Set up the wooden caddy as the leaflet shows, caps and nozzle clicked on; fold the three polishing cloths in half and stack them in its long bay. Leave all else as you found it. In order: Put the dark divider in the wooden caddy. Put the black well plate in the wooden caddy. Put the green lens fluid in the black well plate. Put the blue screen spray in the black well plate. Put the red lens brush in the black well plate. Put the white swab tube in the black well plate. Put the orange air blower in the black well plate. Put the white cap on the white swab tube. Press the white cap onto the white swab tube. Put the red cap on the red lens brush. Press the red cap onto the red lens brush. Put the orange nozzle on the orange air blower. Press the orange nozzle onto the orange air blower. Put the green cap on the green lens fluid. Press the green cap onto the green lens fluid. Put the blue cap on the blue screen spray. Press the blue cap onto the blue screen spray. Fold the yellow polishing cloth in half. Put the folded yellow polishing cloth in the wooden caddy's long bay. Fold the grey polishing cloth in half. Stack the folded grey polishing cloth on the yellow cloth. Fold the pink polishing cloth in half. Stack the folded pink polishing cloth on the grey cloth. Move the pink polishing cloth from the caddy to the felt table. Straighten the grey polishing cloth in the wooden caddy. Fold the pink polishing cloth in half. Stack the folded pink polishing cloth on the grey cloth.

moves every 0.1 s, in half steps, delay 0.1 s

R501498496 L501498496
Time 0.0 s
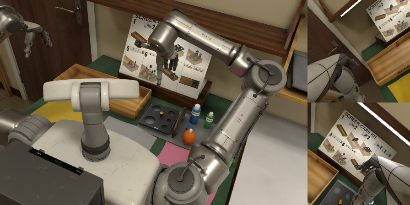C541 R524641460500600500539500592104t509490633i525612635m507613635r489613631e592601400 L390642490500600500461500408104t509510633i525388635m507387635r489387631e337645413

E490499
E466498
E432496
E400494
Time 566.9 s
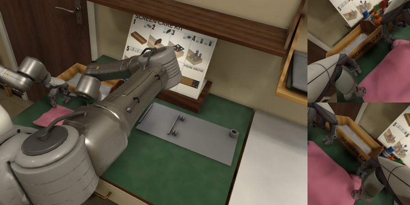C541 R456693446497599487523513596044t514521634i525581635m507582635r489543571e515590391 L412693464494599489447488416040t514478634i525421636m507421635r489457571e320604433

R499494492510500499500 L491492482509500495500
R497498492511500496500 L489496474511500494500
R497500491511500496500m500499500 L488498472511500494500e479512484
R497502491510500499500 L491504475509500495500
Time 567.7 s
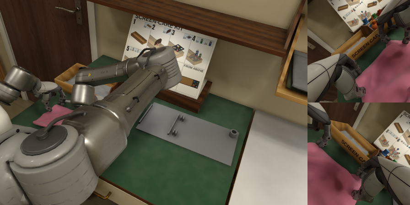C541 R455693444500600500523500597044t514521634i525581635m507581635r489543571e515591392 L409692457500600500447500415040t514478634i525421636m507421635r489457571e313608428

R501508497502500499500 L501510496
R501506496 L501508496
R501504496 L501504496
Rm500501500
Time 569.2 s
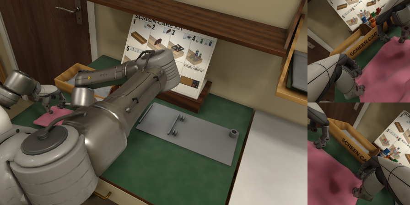C541 R455695444500600501523499597033t515528633i526578635m507576634r489544566e514593392 L409695457501600501447501415031t515472633i525425635m507424634r489456566e313611427

Rt500502500 Lt500498500i500502500m500501500
Rt500502500i500497500m500499500r500501498 Lt500498500r500499498
Rt500502500m500498500 Lt500498500m500502500r500499499
Rt500502500i500497500 Lt500498500i500502500
Rt500502500i500497500 Lt500498500
R501500496t500502500i500496500m500498500 Lt500498500m500501501
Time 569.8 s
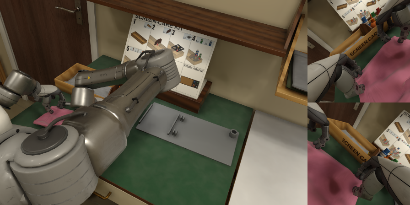C541 R455695444500600501523499597028t515531633i526576635m507574635r489545563e514593392 L409695457501600501447501415027t515470633i525427635m507426634r489455564e313611427

Lt500498500i500502500m500502501
Rt500502500i500496500m500498500 Lm500502500
R501500497t500502500i499496500m500498500 Lt500498500i500502500m500502500
Rt500502500 Lt500497500i500502500m500502500
Rt500502500m500498500 Li500502500m500502500
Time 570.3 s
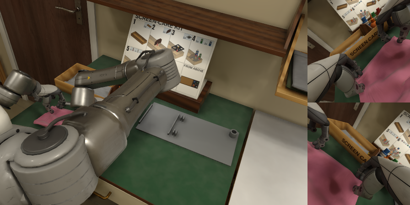C541 R455695444500600501523499597022t516534633i525572635m507571635r489545563e514593392 L409695457501600501447501415022t516467634i525430635m507428635r489455564e313611427

Ri500496499 Li500502500m500502500
Rt500502499m500498499 Lt500497500i500503500m500503500
Rt500502500
Rt500501500i500498500m500498500
Lt500497499i500503499m500503499
Rt500501500i500498500 Lt500497499
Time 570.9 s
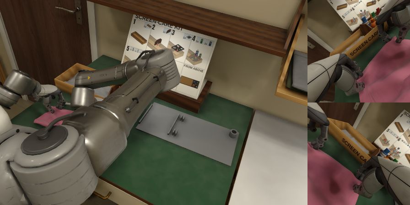C541 R455695444500600501523499597017t516536633i525570635m507568634r489545563e514593392 L409695457501600501447501415016t516465634i526433635m507432635r489455564e313611427

Ri500497500m500499500 Lt500498500i500501500m500502500
Rt500502500 Lt499500500r500500501
Rt500502500i500497500m500498500 Lt500499499i500501500
R501500496502500499500t500503499i500496499r500501499 L499498498502500499500t500498499i500502500m500501500
Rt500503499m500497499 Lt500497500
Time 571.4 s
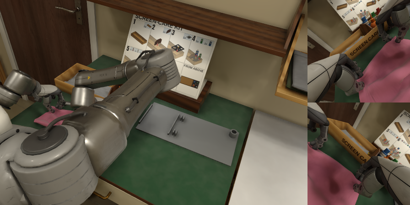C541 R455695444500600501524499597013t517538633i526568635m507566635r489545563e514593392 L409695457501600501447501415012t516463633i526435635m507434635r489455564e313611427

R501502496502500499500t500503499i499497499 Lt500497500m500502500r500500499
R501500497504500499500t500502500 L501500497t500497500i499502500r500500498
R501500497t499501500r500500499 L501500497502500499500t500497499m500502499
R501500497504500499500t499501500 Lt500497499i500502499m500502499
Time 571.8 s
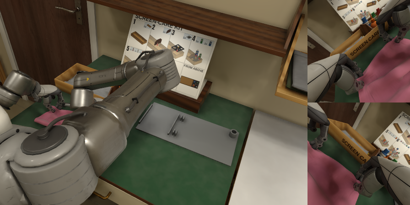C541 R455695444501600503523497597008t517540633i525565634m507564634r489546562e514593392 L409695457501600502447502415008t517460633i525437635m507435634r489455563e313611426

Rt499501500i500498500 Lt500499500m500502500
Rt499501500 Lt499500500i500501500m500501500
Rm500499500 Lt499499500i500501500
Rt500502500 Lt500498500m500501500
Rt500502499m500499500 Lt500498500i500502500
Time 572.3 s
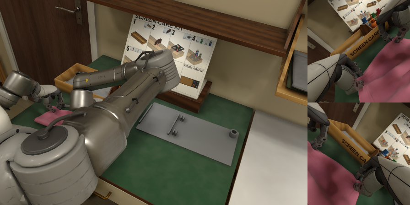C541 R455695444501600504523495597007t517541633i525564635m507564634r489546562e514593392 L409695457501600502447503415005t517459633i525438635m507437634r489455563e313612426

Rt500502499m500498500 Lm500502500
Rt500502499i500498499 Lt500497500r500499499
Rt500502500i500498500 Lt500497499i500502499m500502499
Rt500502500 Lt500496499i500503499m500503499
Lt500496499
Rt500503500i500498500 Lt500497499
Rt500503499m500498500 Lt500497499
Rt500504499i500498499 Lt500497499
Rt500504499i500497499m500497500 Lt500497499
Rt500504499 Lt500497499
Rt500504499 Lt500497499
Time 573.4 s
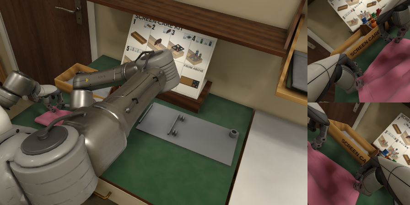C541 R455695444501600504523495597005t517541633i526562635m507562635r489546562e514593392 L409695457501600502447503415004t517458633i526439635m507438634r489454562e313612426

Rt500504499 Lt500497499
Rt500504499 Lt500497499
Rt500504499 Lt500497499
Rt500504499i499498500 Lt500497499
Rt500504499 Lt500497499
Rt500504499 Lt500497499
Rt500508498i500496499m499496499 Lt500493498i499504499m499504499
Rt501510497i499494498m499495498 Lt501490496i498506498m499505498
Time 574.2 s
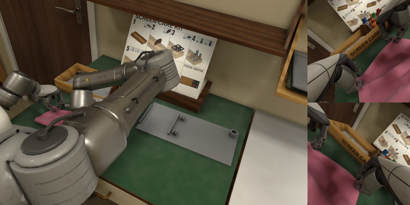C541 R455695444501600505523495597001t517544633i525561635m507560634r489546562e514593392 L409695457501600502447503415003t517458633i526439635m507438634r489454562e313612426

Rt501510496r500501499 Lt501490496r500500499
Rt500509496i499495498m500495498 Lt500490497
Rt500509496 L499498498t500491497
R501498497t500509497 L499496498t500491497
R501494497t500510497 L501492497t500491497
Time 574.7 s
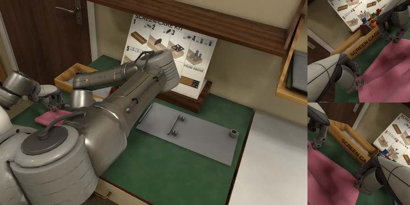C541 R455695444501600505523495597000t518545633i525559634m507558634r489547561e514593392 L409695457501600502447503415002t517457633i525439635m506439634r489454561e312611426

R501490497t500510497 L501490497t500491497
R501486497t500509497 L501486497t500491497
R501484496t500509496i499494498 L501484497t500491497
R501480496t500509496 L501480497t500491497m500504498
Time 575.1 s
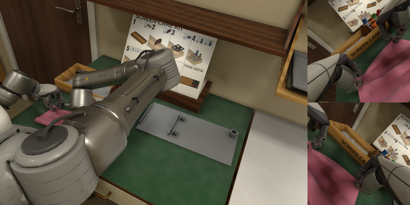C541 R455693444501600504523495597000t518545633i525560635m507558634r489547561e514592392 L409693457501600502447503415001t517457633i525439635m506439634r489454561e312610426

R498476494498500501500t500509496 L501478496498500501500t500491497
R498470494496500501500t500510497 L501472496t500491497
R497466492496500501500t500510497 L499470496497500503500t500491497
R499462490494500502500t500510496 L498466494495500504500t500491497e504466511
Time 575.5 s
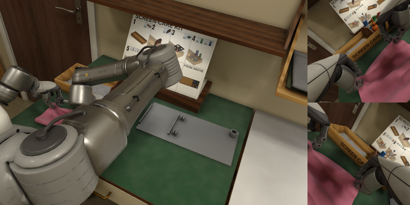C541 R455688443501600503524497597000t518545633i525559635m507558634r489547561e515587391 L409689456501600501447501415001t517457633i525439635m506439634r489454561e311606427

R498458488494500502500t500510496 L499464492493500505500t500491497e502460512
R497458486494500502500t500510496 L499462492493500505500t500491497
R495458487494500502500t500510496 L497464492493500505500t500491496
R496460489494500502500t500510496 L498464494495500504500t500491496
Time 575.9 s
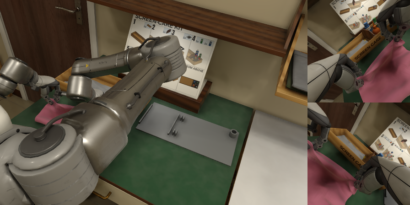C541 R454680441500600499524501597000t518545633i525560635m507558634r489547561e517580391 L408681455498600497447496415001t517457633i525439635m506439634r489454561e311599429

R497464491494500500500t500510496 L500468494495500504500t500491497
R499470492t500510496 L500474494t500491497
R500478494496500501500t500510496 L499480496496500501500t500491497
R500486494t500510496 L499486496t500491497
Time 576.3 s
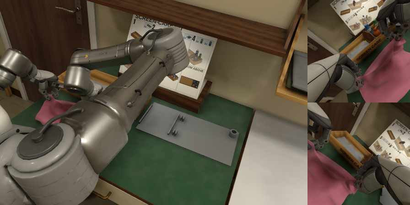C541 R453673439499600496524504597000t518545633i525560635m507558634r489547561e518576390 L408676454496600493447492415001t517457633i525439635m506440634r489454561e311594429

Rt500510497 Lt500491497
R501496497t500510497 Lt500491497
Rt500510496 Lt500491497
Rt500510496m500495498 Lt500491497
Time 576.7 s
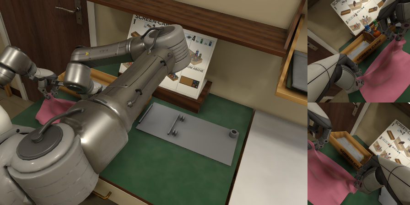C541 R453672439499600495524505597000t518545633i525560635m507558634r489547561e518575390 L407675454496600492447491415001t517457633i525439635m506440634r489454561e311594429

Rt500510496 Lt500491497
Rt500510496 Lt500491497
Rt501510496 Lt500491497
Rt501510496 Lt500491497
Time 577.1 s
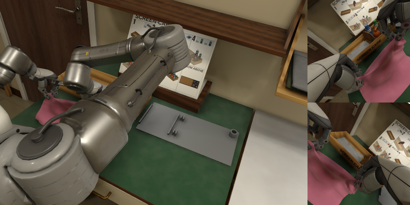C541 R453672439499600495524506597000t518545633i525560635m507558634r489547561e518575390 L407675454496600492447491415001t517457633i525439635m506439634r489454561e311594429

Rt501510496 Lt500491497
Rt501510496 Lt500491497
R500496494t501510496 L501496496t500491497
R498486488t501510496 L499486492497500503500t500491497
R494474483498500501500t501510496 L495476487492500503500t500491497
R494466477t501510496 L493468481489500504500t500491497
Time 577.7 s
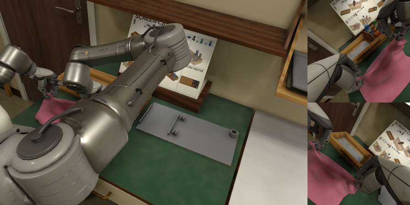C541 R452670437498600494524506597000t518545633i525560635m507558634r489547561e518573390 L407672453495599490447489416001t517457633i525439635m506439634r489454561e311591429

R492460471496500501500t501510496 L493462479487500505500t500491497
R489454468497500503500t501510496 L492456477485500505500t500491497
R489452468497500503500t501510496 L491454475485500505500t500491497
R489452468496500501500t501510496m499496498 L491456475485500505500t500491497e502454499
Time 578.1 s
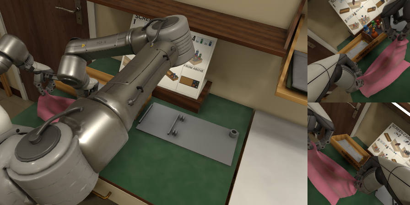C541 R450661431497600492524508597000t518545633i525560635m507558634r489547561e519567388 L405664448492598480448479417001t517457633i525439635m506440634r489454561e310583429

R488454466494500502500t501510496 L489458474486500507500t500491497e506454500
R487458464494500502500t501510497 L488462472486500507500t500491497
R489460464494500502500t501510497 L489464470486500507500t500490496
R487464462492500503500t501510496 L489466468485500505500t500490496
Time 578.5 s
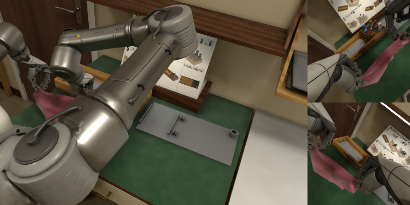C541 R447652424496599489523512596000t518545633i525560635m506558634r489547561e520561386 L402656442488595470449468420001t517457633i525439635m506440634r489454561e309575428

R487466462492500503500t501510496 L489470468487500505500t500490497
R487470462494500502500t501510496 L489474468487500507500t500491497
R487474464494500502500t501510496 L489476470487500507500t500491497
R489480468t501510496 L489482470491500505500t500490496
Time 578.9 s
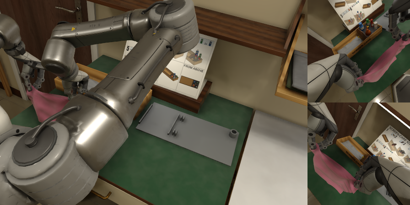C541 R444646417494599485523516596000t518545633i525560635m506558634r489547561e520557385 L399651436484591461451459424001t517457633i525439635m506440634r489454561e308570426

R489488470t501510496 L494490470495502504500t500490496e493512498
R491494474t500510496 L499496473t500490496e487570500
R493496479t501510496 L495498480498500501500t500490496e479626495
R495498485t501510496 L497500484498500501500t500490497m500504499e483662489
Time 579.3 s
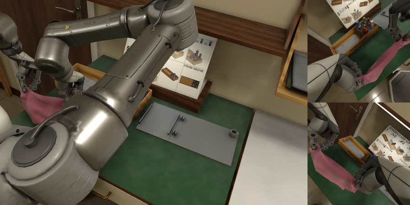C541 R442644412494599484523517596000t518545633i525560635m506558634r489547561e518555386 L398649431482590459451456425001t517457633i525439635m506440634r489454561e305582425

R498500488t501510496 L492500488498500501500t500490497e496666482
R499498492t501510496 L494498494498498501500t500490496e501614485
Rt501510496 Lt501490496i499507498m500505498e504548494
Rt501510496 L501498497t501490496
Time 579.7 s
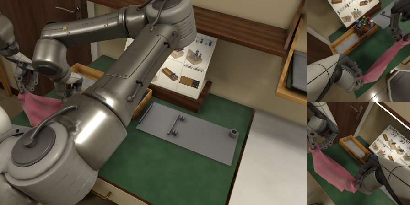C541 R441644411494598484523517596000t518545633i525560635m506558634r489547561e518555386 L397649429483589458451455425001t517457633i525440635m507440634r489454561e304605422

Rt501510496 Lt501490496
Rt501510496 Lt501489496
Rt501510496 Lt501489496
Rt501510496 Lt501489496
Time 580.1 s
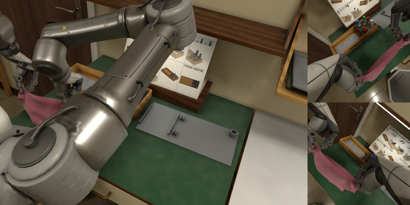C541 R441644411494598484523517596000t518545633i525560635m506558634r489547561e518555386 L397649429483589458451455425001t517457633i525440635m507440634r489454561e304605422

Rt501510497 Lt501489496
Rt501510497 Lt501489496
Rt501510496 Lt501489496
Rt501510496 Lt501489496
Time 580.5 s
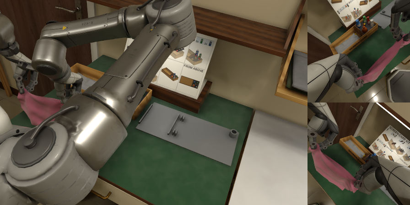C541 R441644411494598484523517596000t518546633i525560635m506558634r489547561e518555386 L397649429483589458451455425001t517457633i525440635m507440634r489454561e304605422

Rt501510496 Lt501489496
Rt501510496 Lt501489496
Rt501510496 Lt501489496
Rt501510496 Lt501489496
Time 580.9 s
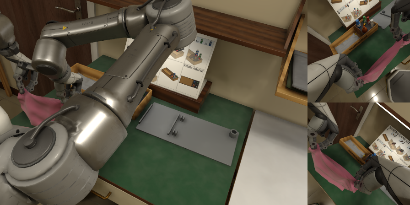C541 R441644411494598484523517596000t518545633i525560635m506558634r489547561e518555386 L397649430483589458451455425001t517457633i525440635m507440634r489454561e304605422

Rt501510496 Lt501489496
Rt501510496 Lt501489496
Rt501510496 Lt501489496
R501502497t501510496 L501500497t501489496
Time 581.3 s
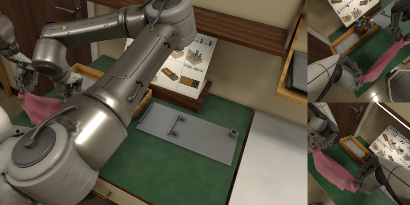C541 R441644411494598484523517596000t518545633i525560635m506558634r489547561e518555386 L397649430483589458451455425001t517457633i525440635m507440634r489454561e304605422

R501508497t501510496 L501502497t501489496
R501514497t501510496 L501506497502500499500t501489496
R503518497t501510496 L501508497t501489496
R503522497t501510496 L501508497t501489496
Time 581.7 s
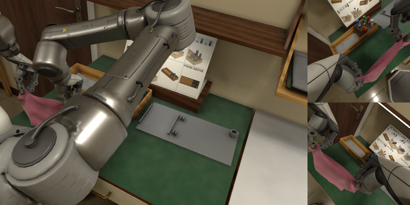C541 R441647411494598484523517596000t518545633i525560635m506558634r489547561e517557387 L397651430483589459451456425001t517457633i525440635m507440634r489454561e304606422

R502524499t501510496 L502508499502500499500t501489496
R503524501t501510496 L503510501t501489496
R504522505t501510496 L503512503504500499500t501489496
R505520509503500501500t501510496 L505512507506500498500t501489496
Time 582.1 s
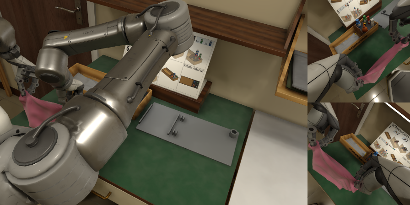C541 R441652412494598484523517596000t518545633i525560635m506558634r489547561e517561388 L397653430484590460451457424001t517457633i525440635m507440634r489454561e304607421

R508518510t501510496 L508512512506500498500t501489496
R509516514502500499500t501510496 L510512516508500497500t501489496
R510516516504500499500t501510496 L508512516508500497500t501489496
R508516516t501510496 L508512516508500497500t501489496
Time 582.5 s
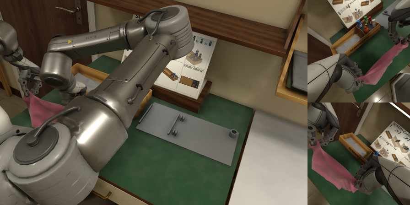C541 R443656415494599485523516596000t518545633i525560635m506558634r489547561e518564388 L399656434485592464450462422001t517457633i525440635m507440634r489454561e305610421

R508516516504500499500t501510496 L510514516508500497500t501489496
R510516518t501510496 L510516518508500497500t501489496
R510518518504500499500t501510496 L509516518508500497500t501489496
R511522519t501510496 L509520518509500497500t501489496
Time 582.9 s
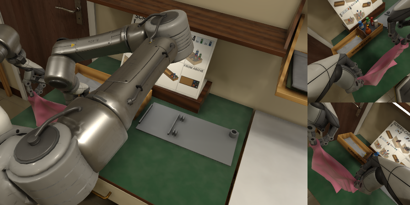C541 R445660419495599487523514596000t518545633i525560635m506558634r489547561e518567389 L401660439487594468449466421001t517457633i525440635m507440634r489454561e306613421

R509524518504500499500t501510496 L511524519511500496500t501489496
R509526520504500499500t501510496 L511526519511500496500t501489496
R512526521504500499500t501510496e495516504 L509526520511500496500t501489496
R512528521506500498500t501510496 L509528520513500493500t501489496
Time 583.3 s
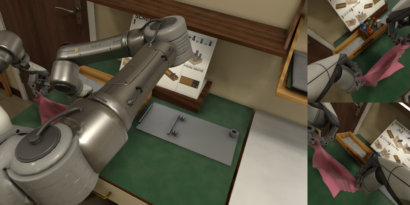C541 R447666424496599489524512596000t518545633i525560635m506558634r489547561e518570389 L403665444490596476448474418001t517457633i525440635m507440634r489454561e307619419

R512528521t501510496 L511528519513500493500t501489496
R512528521504500499500t501510496 L511528519511500496500t501489496
R512528521504500499500t501510496 L509528520511500496500t501489497
R509526520506500500500t501510496 L511528519511500496500t501489497
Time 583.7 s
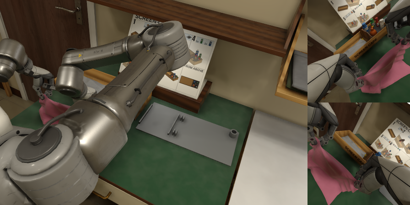C541 R449672429497600491523509597000t518545633i525560635m506558634r489547561e517574390 L405672449493598483448482417001t517457633i525440635m507440634r489454561e308624417

R509526520t501510496 L509526520511500496500t501489496
R511526519504500499500t501510496 L509524520509500497500t501489496i499507498
R511524519504500499500t501510496 L511526519508500497500t501489496m499505498
R511524519504500499500t501510496 L511524519508500497500t501489496
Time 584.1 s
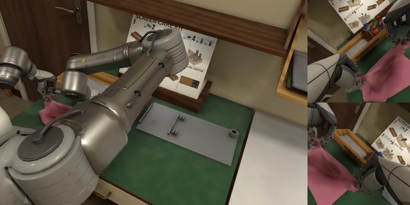C541 R451678434498600494523506597000t518545633i525560635m506558634r489547561e517579391 L407678454495599489447489416001t517457633i525440635m507440634r489454561e309629416

R509524520504500499500t501510496 L509524518508500497500t501489496
R509524520504500499500t501510496 L509524518507500495500t501489496
R509522520506500498500t501510497 L509524518507500495500t501489496
R511524519t501510496i499494498 L510524518508500497500t501489496
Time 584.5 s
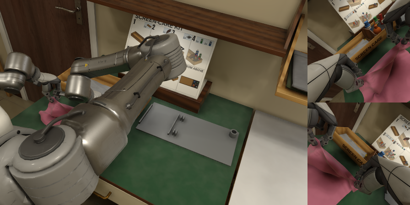C541 R453683439499600497523503597000t518545633i525560635m506558634r489547561e516583391 L409683458498600494447494416001t517457633i525440635m506440635r489454561e311633414

R510524518504500499500t501510496 L511524519508500497500t501489496
R510522518504500499500t501510496 L510522518508500497500t501489496
R508520516t501510496 L507520514506500498500t501489496
R507516513504500501500t501510496 L506516511504498499500t501489496
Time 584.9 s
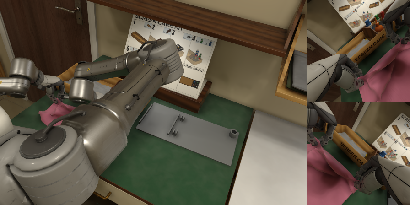C541 R455689444500600498523502597000t518545633i525560635m506558634r489547561e515587392 L411689463499600498447498415001t517457633i525440635m506440635r489454561e313637413

R505510509t501510496 L505510507504498499500t501489496
R503504503t501510496 L503506503504500499500t501489496
R502500499t501510496 Lt501489496
Rt501510496 Lt501489496
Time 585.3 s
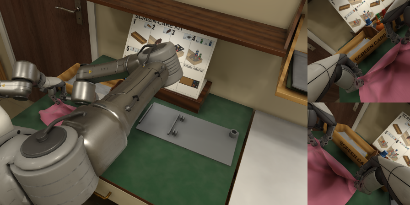C541 R456690445500600500523500597000t518545633i525559635m506557634r489547561e515588392 L412691464500600500447500415001t517457633i525440635m506440635r489454561e314639413

Rt501510496 Lt501489496
Rt501510496 Lt501489496
Rt501510496 L503498501t501489496
R502500499t501510496 L504500505502500499500t501489496
R502504499t501510496 L505502509506500498500t501489496
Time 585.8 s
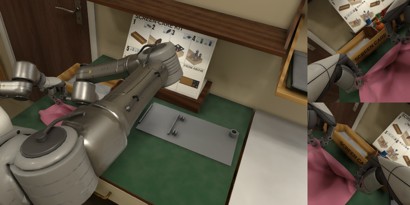C541 R456690445500600500523500597000t518545633i525559635m506557634r489547561e515588392 L412691465501600501447501415001t517457633i525440635m506440635r489454561e314639413

R503506501t501510496 L507504513508500497500t501489496
R503506501t501510496 L507504514508500497500t501489496
R503506501t501510496 L508504516508500497500t501489496
R502504499t501510496 L507504514508500497500t501489496
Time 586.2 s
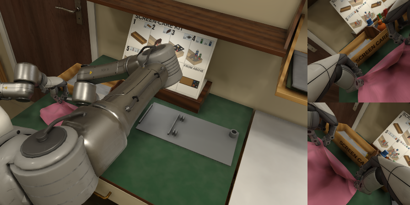C541 R456692446500600500523500597000t518545633i525559635m506557634r489547561e514590392 L413692469502600506447506415001t517457633i525440635m506440635r489454561e315641412

R502502499t501510497 L505502509506500498500t501489496
Rt501510496 L503500503t500491497i499505498m500504498
Rt501510496 Lt499500499i500498499m501498499r500502505
Rt501510496 Lt498510501i500492500m501491501r500502509
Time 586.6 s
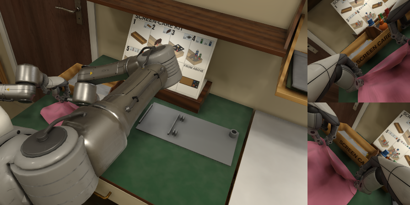C541 R456693446500600500523500597000t518545633i525560635m506558634r489547561e514590392 L414693470503600508447508415001t517457633i525440635m506440635r489454561e316642412

Rt501510496 Lt498512501i500490500m500490501r500500508
Rt501510496 Lt498511501m500492501r500501506
Rt501510496
Rt501510496
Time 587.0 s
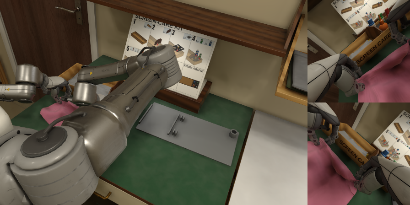C541 R456693446500600500523500597000t518545633i525559635m506557634r489547561e514590392 L414693470503600508447508415023t515469634i525430635m507429635r489456571e316642412

Rt501510496
Rt501510496
Rt501510496
Rt501510496 L502496499
Rt501510496
Rt501510496
Rt501510496
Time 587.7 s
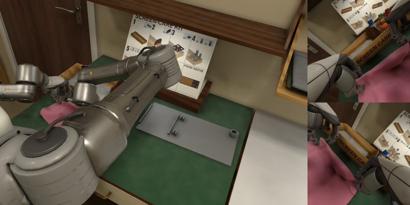C541 R456693446500600500523500597000t518545633i525559635m506557634r489547561e514590392 L414692471503600508447508415024t515470634i525429635m507429635r489457571e316642412

Rt501510496 L501494497
Rt501510496 L501490497
Rt501510496 L501484496498500501500
Rt501510496 L499478496496500501500
Rt501510496 L498476494496500501500
